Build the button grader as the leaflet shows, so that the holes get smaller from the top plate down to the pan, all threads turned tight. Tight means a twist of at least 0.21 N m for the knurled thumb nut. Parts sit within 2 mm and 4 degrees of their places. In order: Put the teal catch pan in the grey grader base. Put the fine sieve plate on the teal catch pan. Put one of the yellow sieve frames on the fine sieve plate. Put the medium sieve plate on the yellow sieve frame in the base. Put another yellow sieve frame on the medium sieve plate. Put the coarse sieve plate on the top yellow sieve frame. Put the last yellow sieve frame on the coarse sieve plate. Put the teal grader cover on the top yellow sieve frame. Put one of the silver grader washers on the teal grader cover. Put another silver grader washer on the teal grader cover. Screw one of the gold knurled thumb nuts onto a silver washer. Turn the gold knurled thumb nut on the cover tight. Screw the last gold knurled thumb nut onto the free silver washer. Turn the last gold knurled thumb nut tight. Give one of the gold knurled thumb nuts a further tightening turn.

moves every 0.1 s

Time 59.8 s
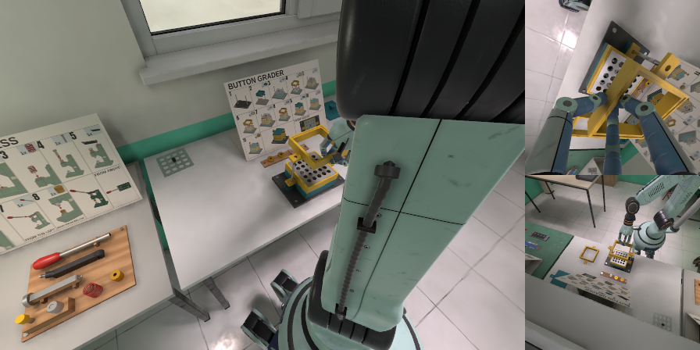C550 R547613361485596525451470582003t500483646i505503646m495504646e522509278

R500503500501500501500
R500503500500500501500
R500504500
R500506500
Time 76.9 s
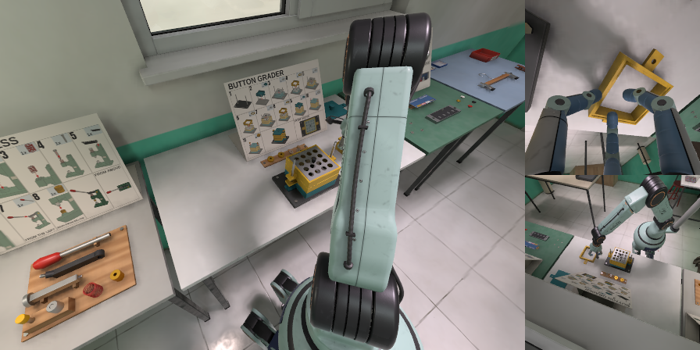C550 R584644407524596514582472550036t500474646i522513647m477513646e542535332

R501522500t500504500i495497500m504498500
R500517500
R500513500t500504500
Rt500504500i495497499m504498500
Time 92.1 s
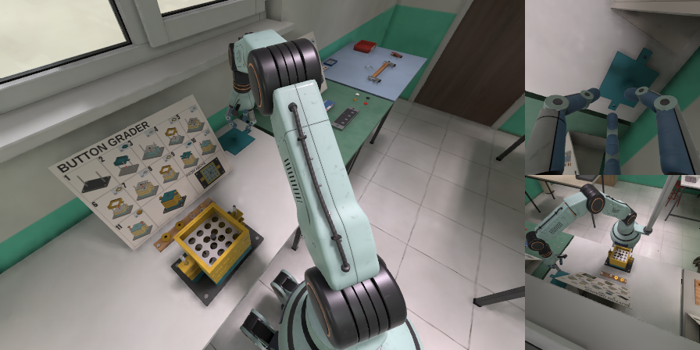C550 R475628421493599507425490565042t500471647i525514646m475514646e505546336

R469519527499495498500
R481521517499496499500
R492520508500498500500
R498511502501499500500
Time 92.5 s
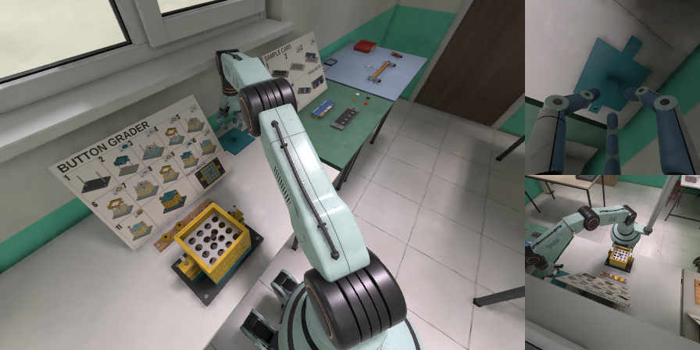C550 R466637429495600505421493561042t500471647i525514646m475514646e501565345

hold
R500500501
hold
hold
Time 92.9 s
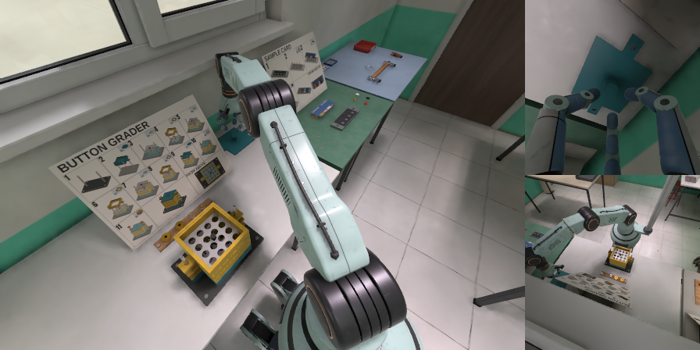C550 R465638429495600505421493561042t500471647i525514646m475514646e500565346

R500509500
R500518499
R500522499
R500521500t500505500i496498500m504498500
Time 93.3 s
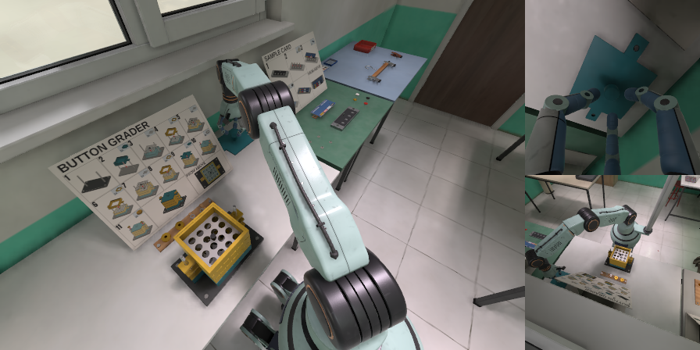C550 R465644429495600505421493561042t500471647i525514646m475514646e500566346

R500518500
R500513500t500505500i496498500
R500507500t500505500i496498500m504498500
Rt500505500i496498500m504498500
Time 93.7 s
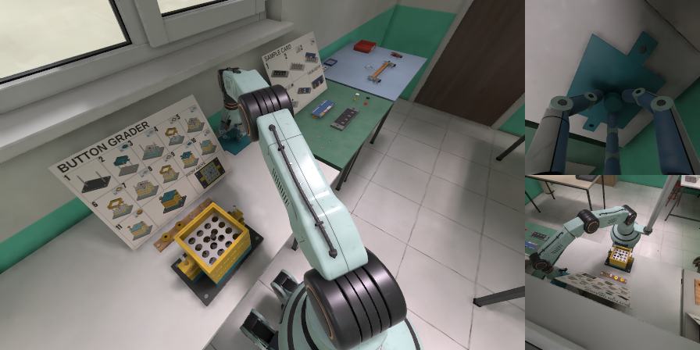C550 R465650429495600505421493561031t500477647i521512646m479512646e500569347

Rt500505500i496498500m504498500
Rt500505500i496497500m504498500
Rt500499500i496497500m504498500
Rt500502499i499499499m501499499
Rt500513494i485491492m515491492
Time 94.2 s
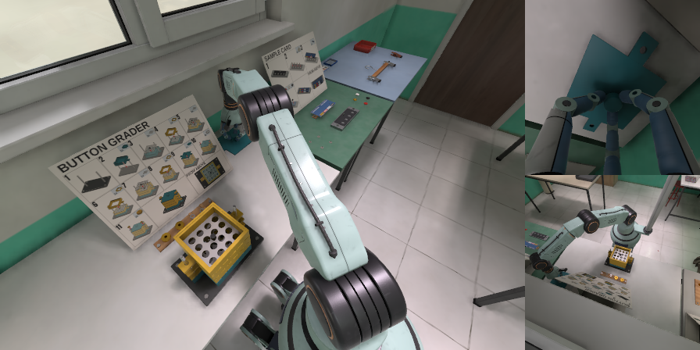C550 R465650429495600505421493561024t500480647i518510647m483510647e500569347

Rt500525486i472484480m528484481
R500499500t500531480i464479470m535480471
R501492500
R503485499t500529482
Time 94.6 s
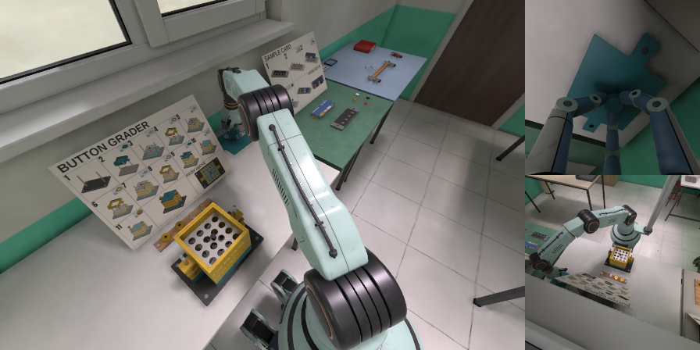C550 R466649429495600505421493561019t500483645i516510646m484509645e500568347

R512480494
R522477488m534481472
R531474479
R535473472
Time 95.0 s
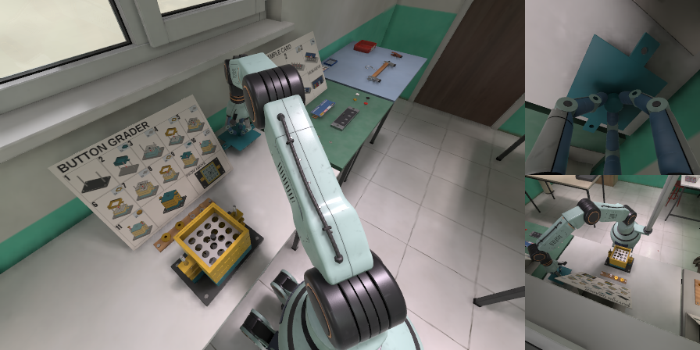C550 R474639424495600506421492561019t500484645i516510646m485509645e504554341

R533473466
R528474463
R523474459
R519474456
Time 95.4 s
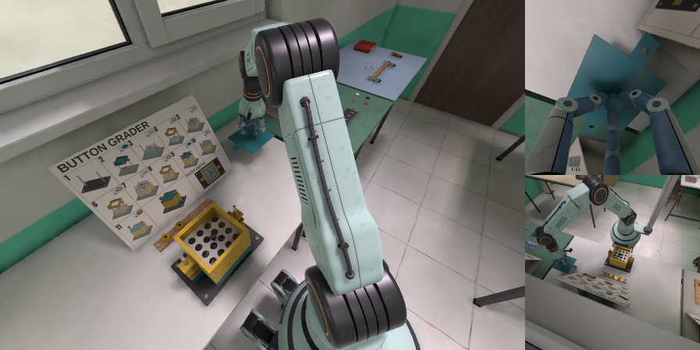C550 R487628408494600506421492561019t500484645i516510646m485509645e510533326

R513474453
R507475452
R502477451498501500500
R498478450
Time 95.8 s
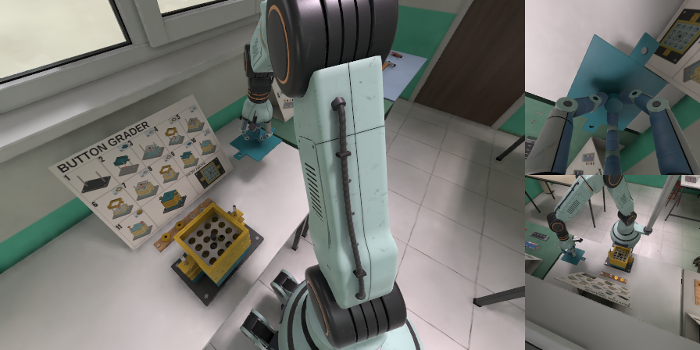C550 R492618387494600506421492561019t500484645i516510646m485509645e514519307

R493479450
R490480451
R487482451
R484484450
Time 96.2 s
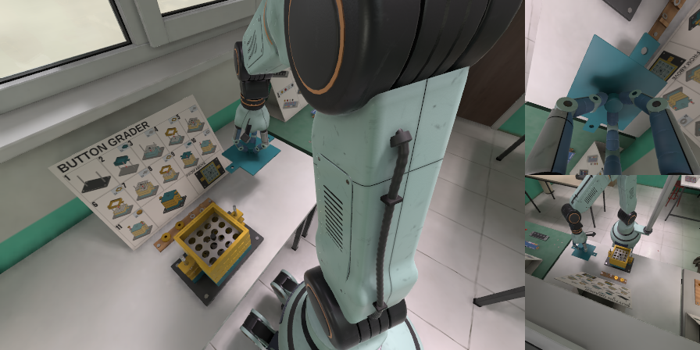C550 R489609365494600506422492561019t500484645i516510646m485509645e518511287

R482486450
R481487450
R480489451
R478491450499500500500
